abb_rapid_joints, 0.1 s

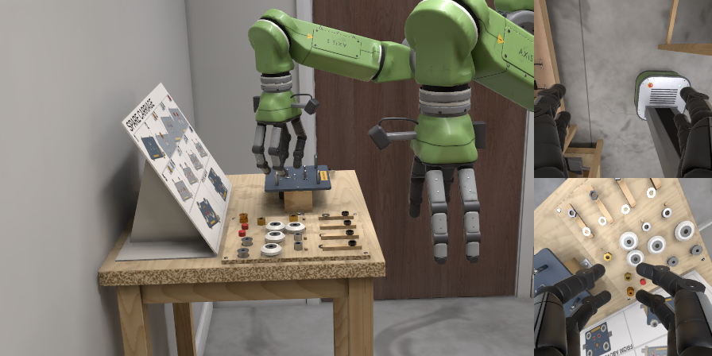R joints -8 13 55 40 127 139 79, 582 -123 959, -1 0 -100, 55 83 -1, 35, tips 18 -28 147, 18 23 147, -18 23 147, -18 -23 147. L joints 29 -38 96 60 72 -161 133, 386 364 1009, 0 0 -100, 0 -100 0, 126, tips 18 74 147, 18 -74 147, -18 -74 147, -18 74 147. Torso joints 758. Base. Camera 584 1164 1336, 2 -95 -30, -100 -1 -5
T_ROB_R: MoveAbsJ [-8.4,12.9,55.4,39.6,126.7,139.4,78.6], vmax, fine, tool0;
T_ROB_R: g_MoveTo 34.9;
T_ROB_R: Set_thumb [18.4,-27.6,146.6];
T_ROB_R: Set_index [18.4,23.3,146.9];
T_ROB_R: Set_middle [-18.4,23.3,146.9];
T_ROB_R: Set_ring [-18.4,-23.3,146.9];
T_ROB_L: MoveAbsJ [28.7,-38.0,95.8,59.7,71.7,-161.2,133.0], vmax, fine, tool0;
T_ROB_L: g_MoveTo 126.1;
T_ROB_L: Set_thumb [18.4,74.0,146.6];
T_ROB_L: Set_index [18.4,-74.1,146.5];
T_ROB_L: Set_middle [-18.4,-74.1,146.5];
T_ROB_L: Set_ring [-18.4,74.1,146.5];
Set_torso [758.1];
Set_base [0.0,0.0,0.0];

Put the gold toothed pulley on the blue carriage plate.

T_ROB_R: MoveAbsJ [-6.2,20.4,43.9,40.6,131.5,132.3,91.5], vmax, fine, tool0;
T_ROB_R: g_MoveTo 27.5;
T_ROB_R: Set_thumb [18.4,-25.6,146.1];
T_ROB_R: Set_index [18.4,19.2,145.9];
T_ROB_R: Set_middle [-18.4,19.2,145.9];
T_ROB_R: Set_ring [-18.4,-19.2,145.9];
T_ROB_L: MoveAbsJ [28.7,-38.0,95.8,59.6,71.7,-161.2,133.0], vmax, fine, tool0;
Set_base [0.1,0.0,0.0];
